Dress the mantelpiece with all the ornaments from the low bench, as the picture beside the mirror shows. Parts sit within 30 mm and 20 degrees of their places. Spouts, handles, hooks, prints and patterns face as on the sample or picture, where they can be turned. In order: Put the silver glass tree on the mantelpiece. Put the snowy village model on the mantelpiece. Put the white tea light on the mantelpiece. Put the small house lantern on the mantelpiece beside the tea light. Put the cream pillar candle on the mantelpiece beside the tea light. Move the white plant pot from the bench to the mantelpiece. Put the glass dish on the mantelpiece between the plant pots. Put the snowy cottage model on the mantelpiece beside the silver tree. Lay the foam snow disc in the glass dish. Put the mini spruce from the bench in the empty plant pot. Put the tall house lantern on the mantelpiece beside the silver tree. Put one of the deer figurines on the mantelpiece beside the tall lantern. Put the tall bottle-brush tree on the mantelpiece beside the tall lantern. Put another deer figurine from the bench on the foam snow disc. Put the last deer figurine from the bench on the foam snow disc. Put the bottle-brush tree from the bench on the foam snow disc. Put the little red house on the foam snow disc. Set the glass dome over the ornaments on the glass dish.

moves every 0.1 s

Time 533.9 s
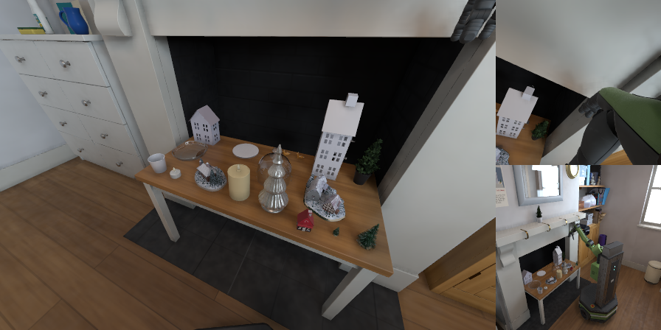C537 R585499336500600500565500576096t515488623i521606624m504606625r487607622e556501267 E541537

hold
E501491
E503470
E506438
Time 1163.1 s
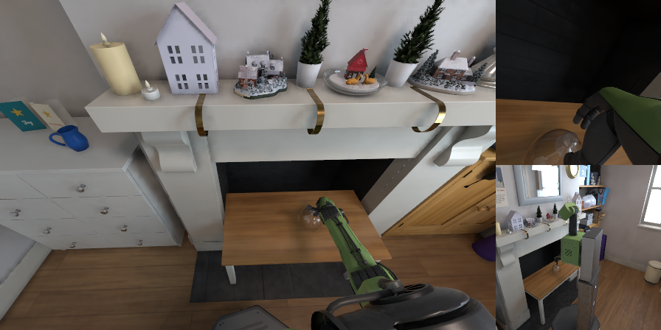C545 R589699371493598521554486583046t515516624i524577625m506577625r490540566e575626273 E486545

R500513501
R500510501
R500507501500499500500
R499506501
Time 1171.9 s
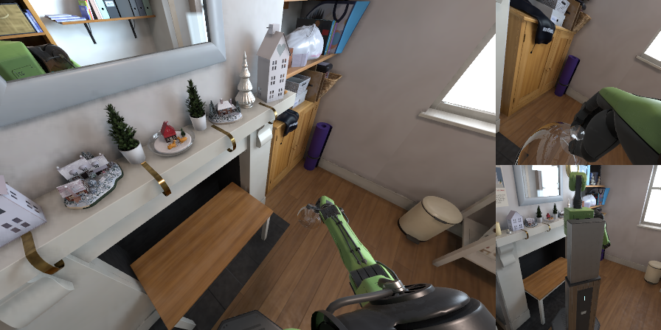C545 R589698371493598521555486582011t515534624i524563625m506557625r490543556e575625273 E486545

R498498501 B500500490
B495500498
B483500501
B468500500
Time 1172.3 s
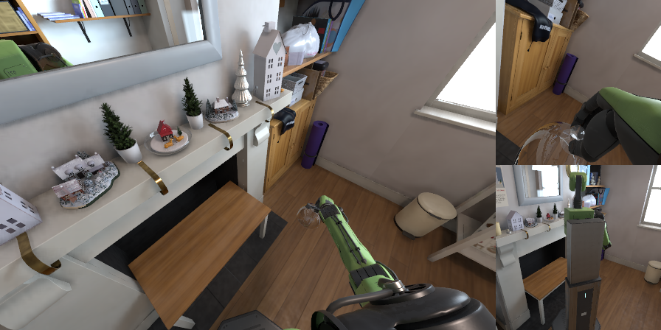C545 R589698370493598520555487582011t515534624i524563625m506557625r490543556e576625272 E486545

B456500498
B447500498
R500498498 B442500498
B442500498
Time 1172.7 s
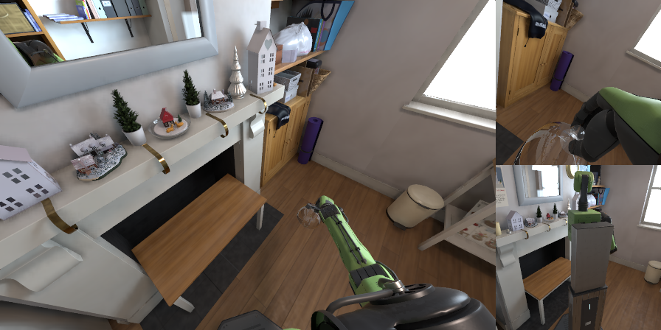C545 R588698372493598521555486582011t515534624i524563625m506557625r490543556e575625276 E486545

B446500498
B454500499
B466500499
B480500500
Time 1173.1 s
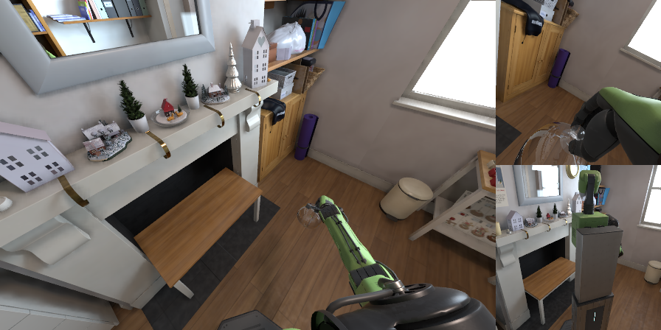C544 R588697372493597521555486582011t515534624i524563625m506557625r490543556e575626276 E486545

B494500502
B501500512
B501500527
R498499501 B500500542
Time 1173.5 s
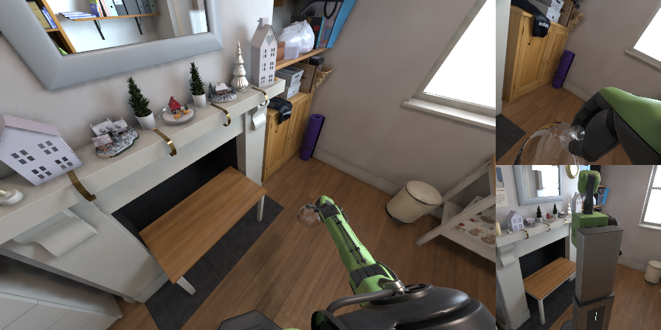C545 R588698371493598521555487582011t515534624i524563625m506557625r490543556e576625271 E486545

B500500553
R498498499 B500500563
B500500569
R498500501 B500500572
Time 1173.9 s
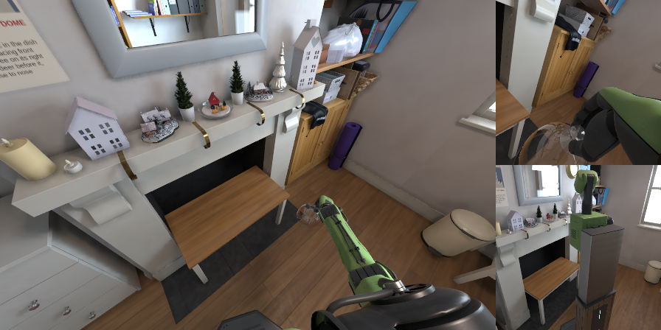C545 R588698372493598521555487582011t515534624i524563625m506557625r490543556e577625271 E486545

R499499500 B500500572
B500500569
B500500561
B500500552
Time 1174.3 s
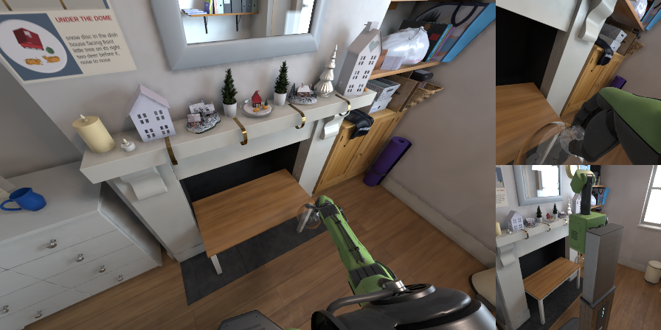C545 R588697372493598521555487582011t515534624i524563625m506557625r490543556e577625272 E486545

Rt501518493i499491498m499491496 B500500541
R501499499 B500500527
B500500512
R501499498
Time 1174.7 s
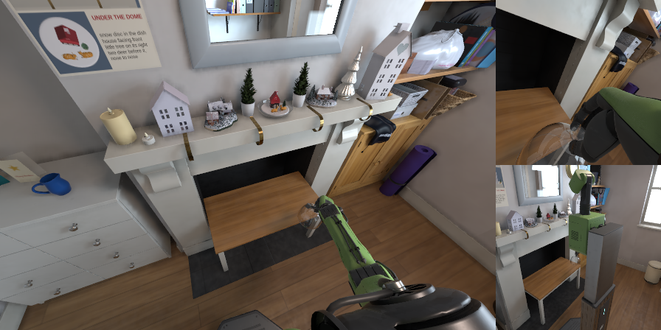C545 R588697372493598521555487582011t514534624i524563625m506557625r490543556e576625273 E486545

hold
hold
hold
hold
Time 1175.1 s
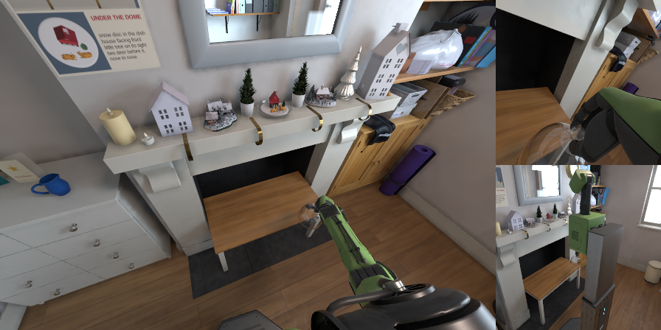C545 R588698371493598521555487582011t514534624i524563625m506557625r490543556e576625273 E486545

R499487502500500499500
R498473504500500498500
R495460504500500497500
R492452503500500496500t503518494i498491497
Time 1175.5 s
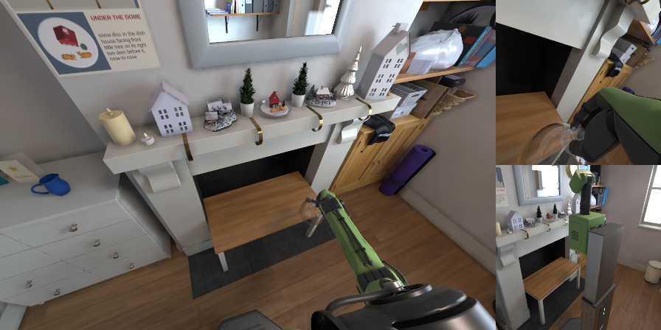C545 R587685373497598521555484582011t514534624i524563625m506557625r490543556e579624271 E486545

R491447504501500496500
R490446504501501496500
R490446505500501495500
R491447505501500495500
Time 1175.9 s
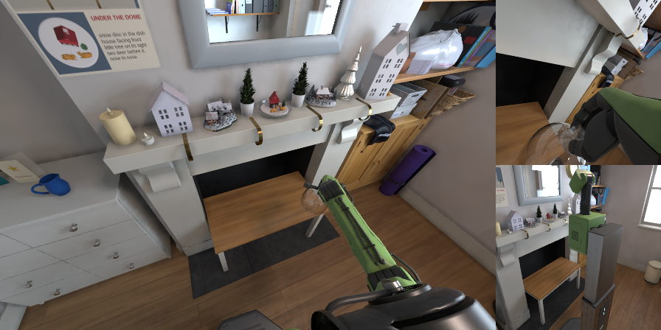C545 R584661375504598522554480581011t515534624i524562625m506557625r490543556e584621271 E486545

R492447505501500495500
R491447504501501495500
R491446504501500496500
R491447504501500496500
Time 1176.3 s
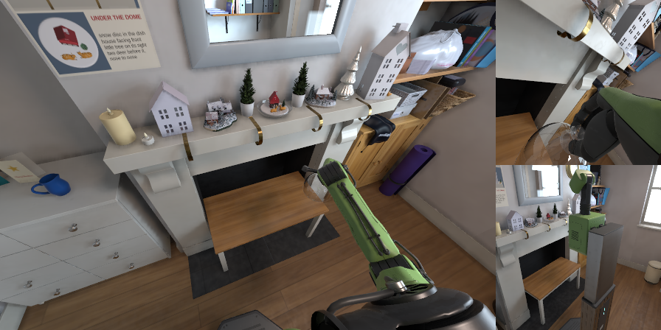C545 R581638377511597524553474581011t515534624i524562625m506557625r490543556e586617276 E486545

R491446504501500496500
R492445503501500496500
R492446503501499496500
R492446503500498496500
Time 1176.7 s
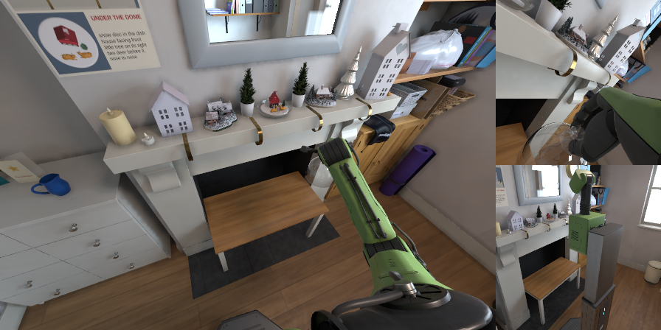C545 R577614379517595525551470581011t515534624i524562625m506557625r490543556e585613286 E486545

R491446503500498497500
R491446504500498497500
R492447504500497497500
R491446504500496498500
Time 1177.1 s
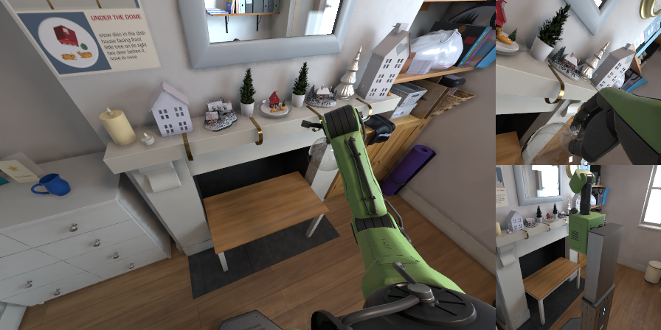C545 R574591380520595526546468583011t515534624i524562625m506557625r490543556e579606299 E486545

R491446504499495499500
R491447505499494499500
R489448509499493500500
R487449512499492501500
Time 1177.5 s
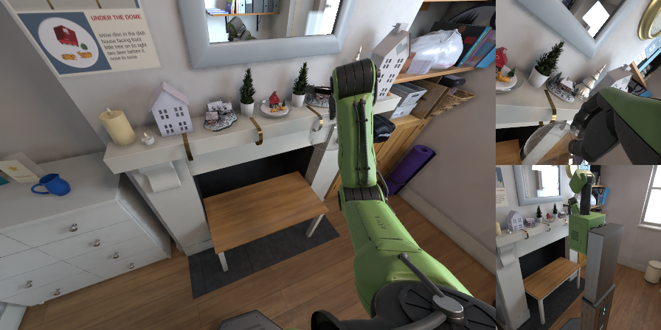C545 R569568384518595525538470587011t515534624i524562625m506557625r490543556e571593314 E486545

R484451516499490501500
R480454521498489502500
R476459526496489504500
R473464528495489504500
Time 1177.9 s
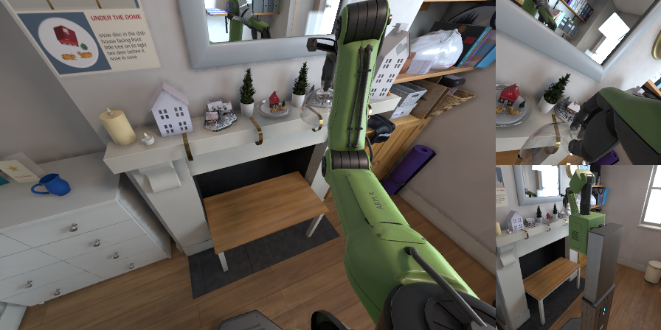C545 R560549394509597522524476594011t515534624i524562625m506557625r490543556e558575326 E486545

R471470528495489504500
R470476527495490504500
R472481526496491504500
R475484525496493503500
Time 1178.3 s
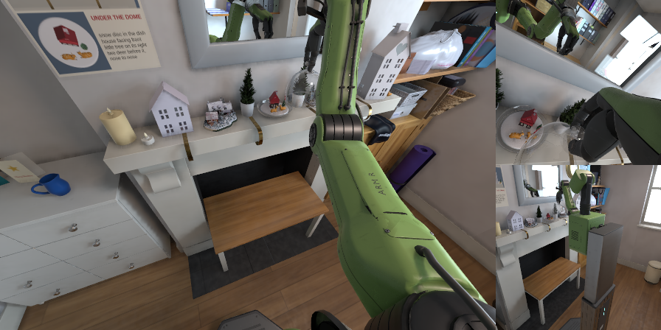C545 R547540405501599515511485598011t515534624i524562625m506557625r490543556e547556330 E486545

R478488523497494503500
R480492522498495503500
R476496523500495503500
R472500525502495503500
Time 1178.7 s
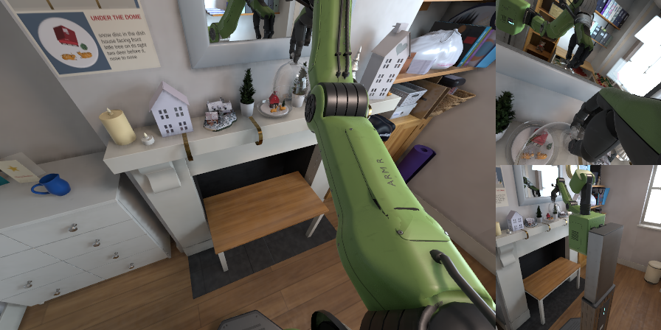C545 R537537415496599511503489599011t515534624i524562625m506557625r490543556e541540329 E486545

R472506526504497502500
R476510527505498502500
R486512523504498502500
R495511515503499501500
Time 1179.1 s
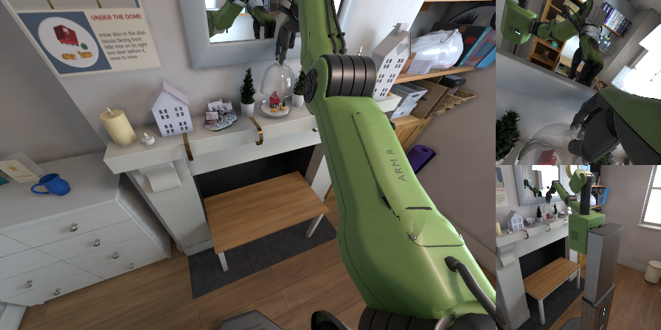C545 R529542425493599516499484599011t515534624i524562625m506557625r490543556e538528327 E486545

R501514509502499501500e503481494
R503519507e504482494
R502515505500501501500t501518494i498490497
R501510504500502500500
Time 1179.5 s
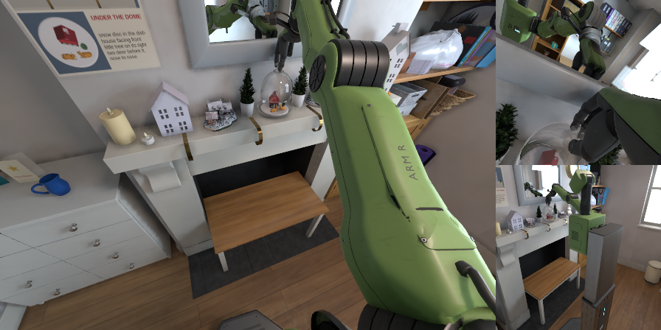C545 R529548428492598517499483599011t515534624i524562625m506557625r490543556e538523325 E486545

R500506503500502500500
R500504501
R500502499500501500500
R500500498
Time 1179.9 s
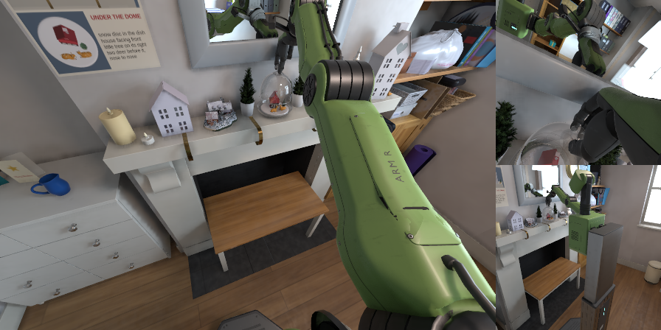C545 R529550428493598516501484599011t515534624i524562625m505557625r490543556e538530327 E486545

hold
R499499499
hold
hold
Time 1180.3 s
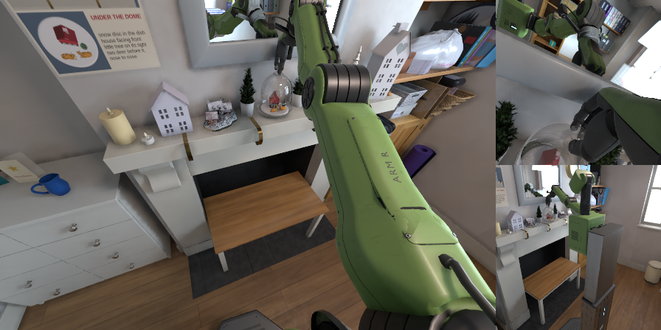C545 R529550428493598516501484599011t515534624i524562625m505557625r490543556e538532328 E486545

hold
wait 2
R500498498
hold
hold
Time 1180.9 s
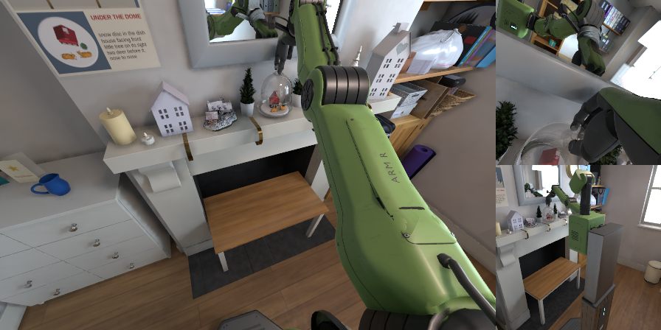C545 R529550428493598516501484599011t515534624i524562625m505557625r490543556e538533328 E486545

hold
R501502500499500501500
R501505499498500502500e504472492
R500506498499499501500i498490496m500492496
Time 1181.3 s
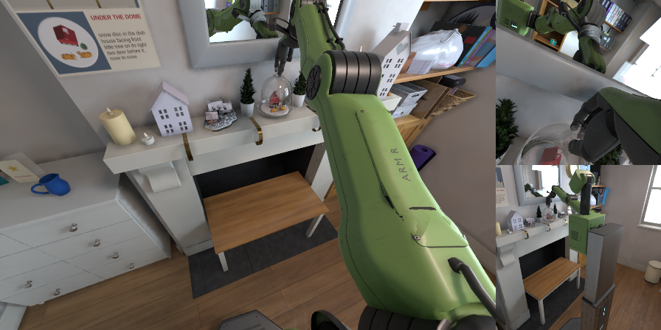C545 R529552428491599514501486599011t515534624i524562625m505557625r490543556e538527326 E486545

R500507500
R500509502
R499510503
R499511502499500500500
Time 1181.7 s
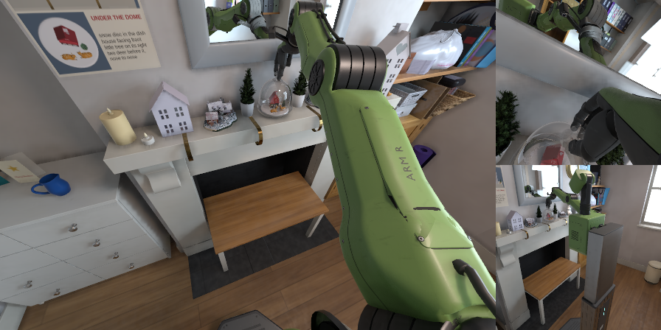C545 R529557429491599515501485599011t515534624i524562625m506557625r490543556e539525326 E486545

R500510500
R500507500
R500504500500501500500
R499504500
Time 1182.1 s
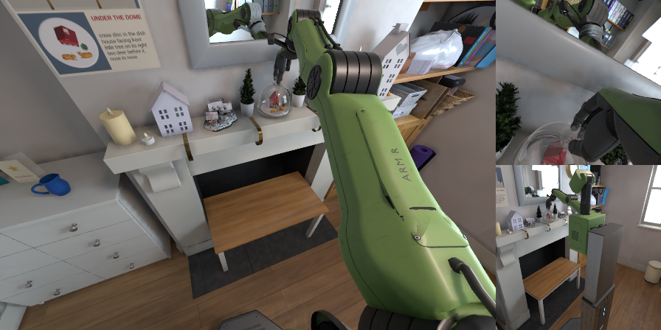C545 R529560430492599514501486599011t515534624i524562625m506557625r490543556e539527327 E486545

R499504501
R499505501
R500505500
hold
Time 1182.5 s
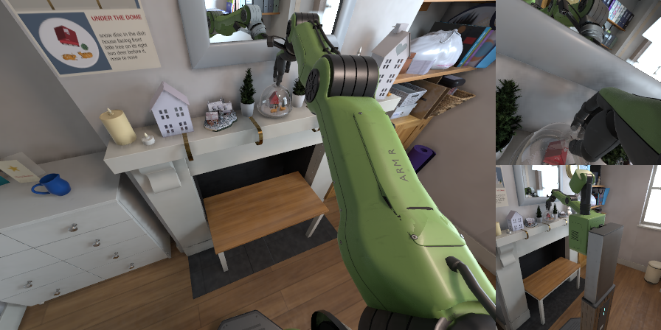C545 R529562430492599514501487599011t514535624i524563625m506558625r490543556e538528327 E486545

hold
hold
hold
R499500500t501513496i499492498m500494498
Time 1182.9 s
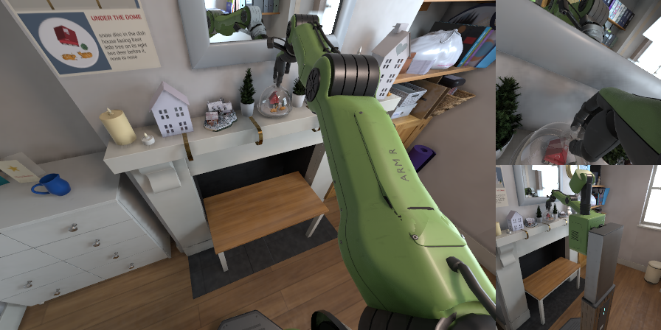C545 R529562430492599514501487599011t514534624i524563625m506558625r490543556e538528327 E486545

Rt500504498i500497499m500498499
Rt500499500i500501500m500501500
Rt500498500i500502500m500502500
Rt500497500i499504500m500504500
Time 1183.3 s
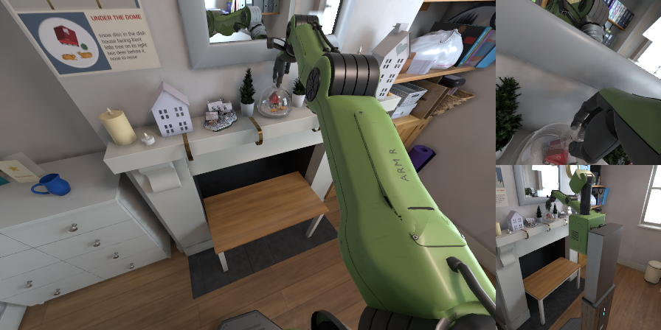C545 R529562430492599514501486599015t514532624i524565625m506559625r490543556e538528327 E486545

Rt500496500i500504500m500504500
Rt501487500i500512500m500515500r500498504
Rt501486500r500497506
Ri500505500r500498508
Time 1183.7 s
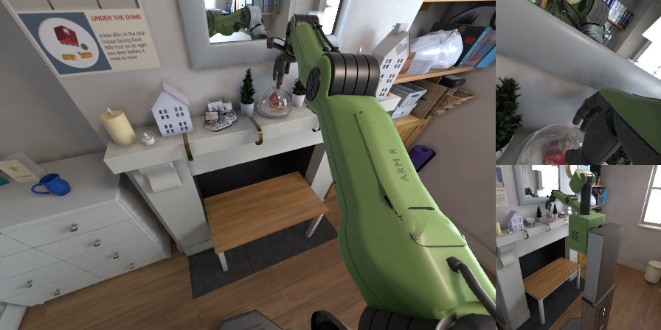C545 R529562430492599514501486599041t515518624i524576625m506573625r490540561e538528327 E486545

Rt500497500m501503500
R500499500t500501500r500500504
R501496499
R501492499
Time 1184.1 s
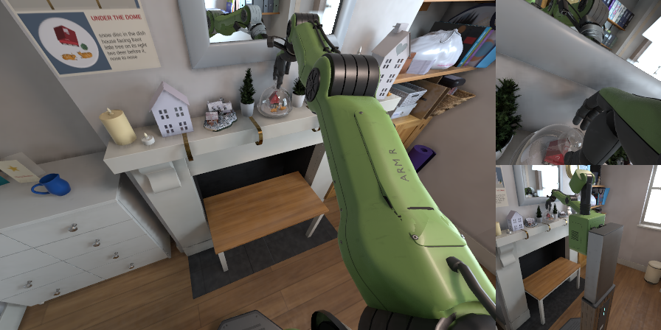C545 R529561430492599514501486599042t515518624i524575625m507575625r490540566e538528327 E486545

R500484497
R500479493500499500500
R503476489498499500500
R508479483495499499500
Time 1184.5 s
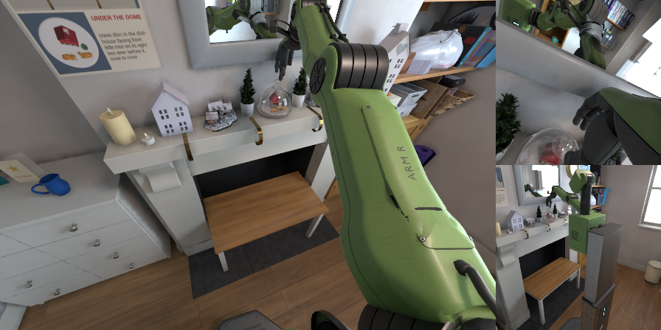C545 R530552426492599511500489599042t515518624i524575625m507575625r490540566e539524326 E486545

R515496479490498498500
R520512476485498497500
R522521474482497497500
R521523474482496497500
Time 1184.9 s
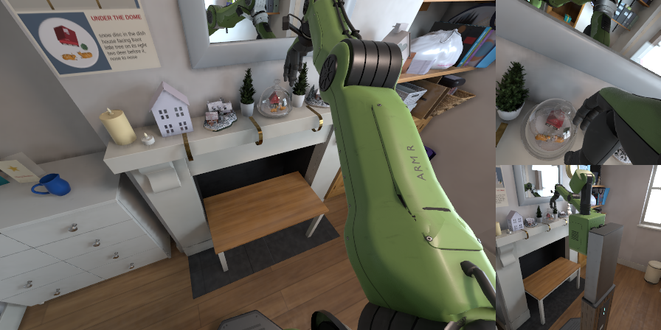C545 R539557415496599489496511599042t515518624i524575625m507575625r490540566e543523325 E486545

R519523473483496498500
R518524472483496498500
R518525472482496498500
R517528473482496498500
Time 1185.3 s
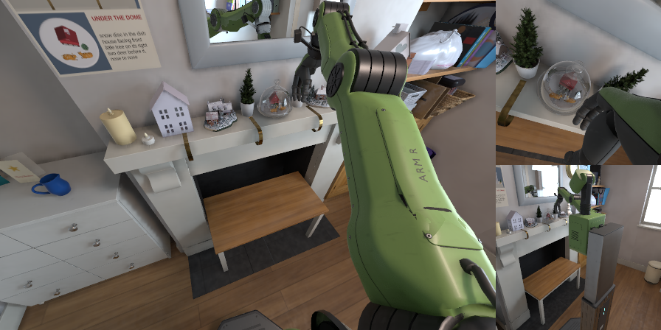C545 R547568402500593463491536593042t515518624i524575625m507575625r490540566e547526326 E486545

R516529474483495499500
R516529473483495499500
R514528472483495499500
R513529473483494499500
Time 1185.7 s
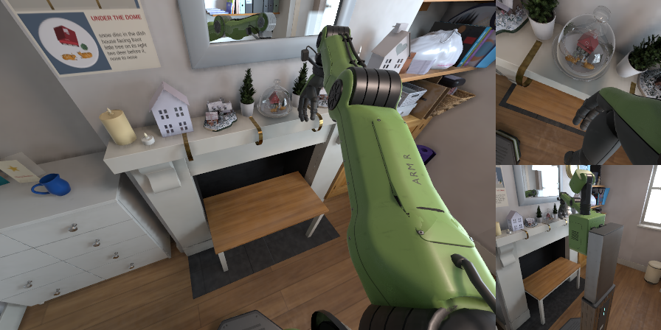C545 R554580390505581441485559579042t515518624i524575625m507575625r490540566e550533328 E486545

R511532473483494500500
R508534474483494500500
R504537475484493500500
R497540476484493500500
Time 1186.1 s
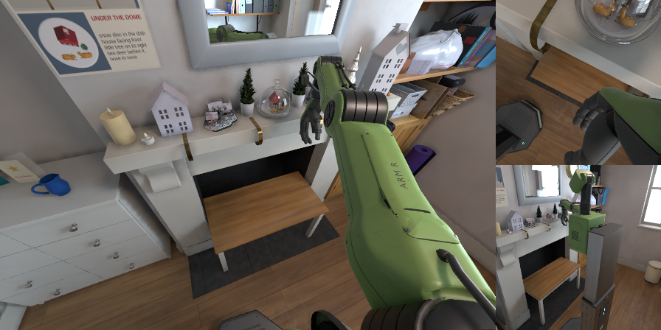C545 R558595378512563423478577560042t515518624i524575625m507575625r490540566e552543329 E486545

R485540479485494499500
R474538482487494498500
R464531485489495498500
R459523486491496498500
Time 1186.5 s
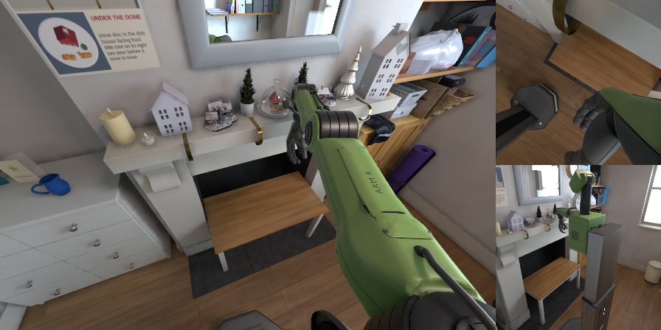C545 R546610369520547414476587542042t515518624i524575625m507575625r490540566e544554330 E486545

R463514488493496499500
R471507490495497499500
R485502494
hold
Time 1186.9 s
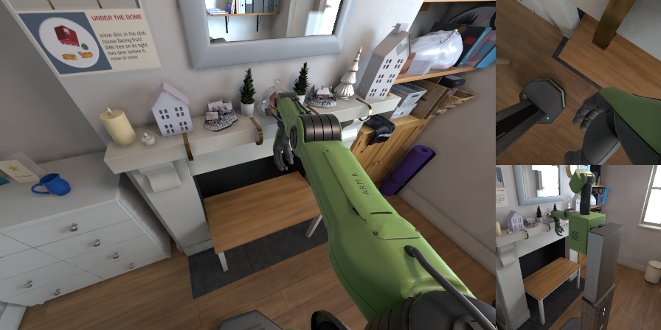C545 R536612366524542412476590536042t515518624i524575625m507575625r490540566e537556331 E486545

hold
R501500500
R500501500t500496500i500505500m500505500
R502508499t500491500i500509500m500510500
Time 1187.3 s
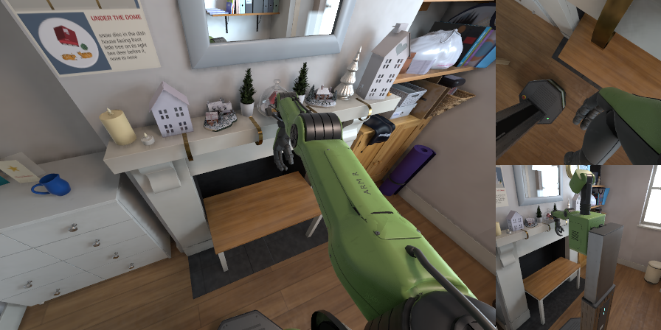C545 R536613366524542412475590536047t515516624i524577625m507578626r490540566e537555331 E486545

R505517497499500499500t500492500
R508527495
R510533494499500499500
R511536492499499499500
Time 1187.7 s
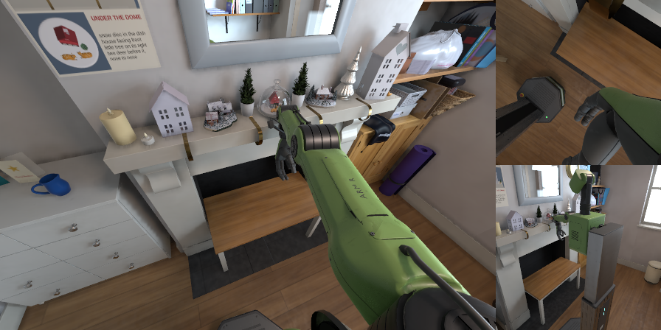C545 R540625363524540412477591535059t515510624i524584625m507585625r490540566e538562330 E486545

R510536492500499499500
R508530494
R506522495
R504512498
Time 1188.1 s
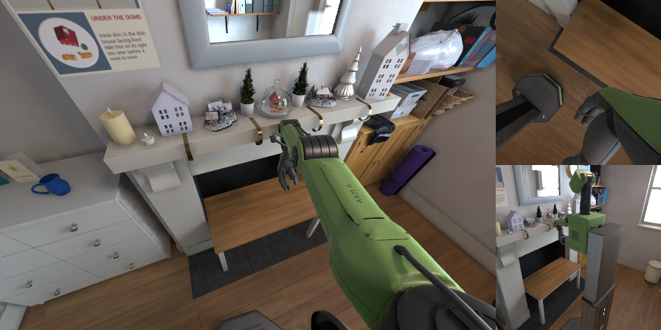C545 R543637361525540412477591535060t515509624i524584625m507585625r490540566e539569329 E486545

R501504499500500500500
hold
hold
hold
R500500501
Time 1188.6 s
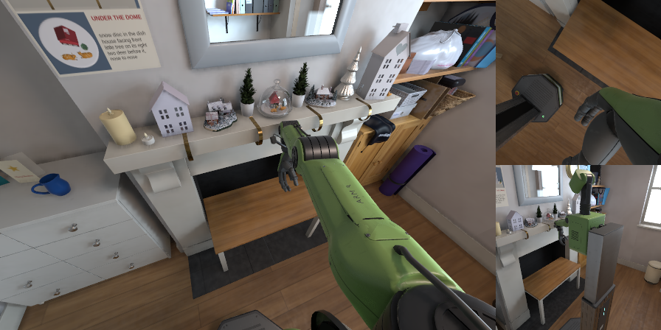C545 R543637361526540412477591535060t515509624i524584625m507585625r490540566e540569329 E486545

hold
R500500500500500500500
hold
hold
B496500500
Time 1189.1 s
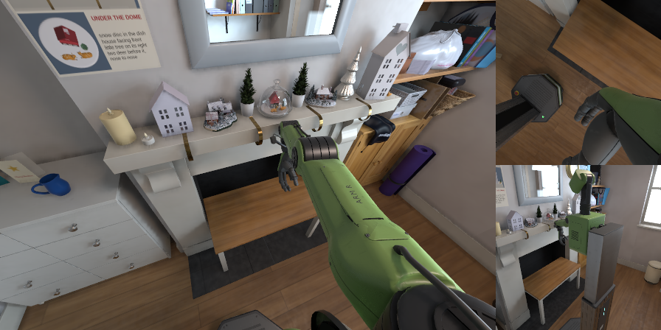C545 R543637361526540412478591535060t515509624i524584625m507585625r490540566e540570329 E486545

B484500500
R500499499 B468500500
B455500499
B450500499
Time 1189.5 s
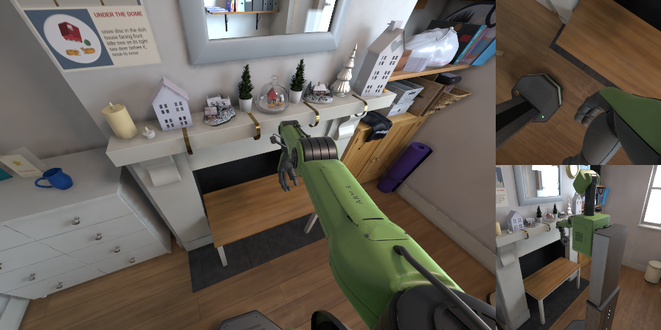C545 R543638361526540412478591535060t515509624i524584625m507585625r490540566e540570328 E486545

B451500499
B460500500
B474500500
B490500500
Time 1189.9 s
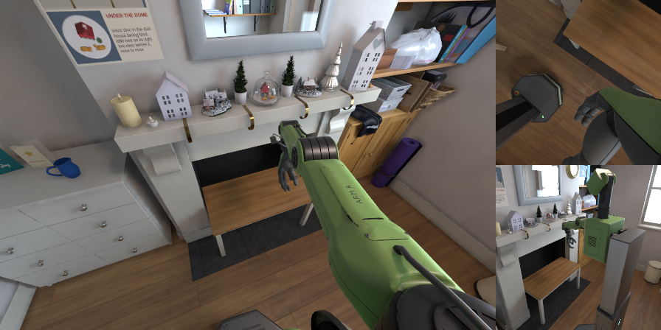C544 R543637362526541412477591535060t515509624i524584625m507585625r490540566e539570331 E486545

hold
hold
hold
hold
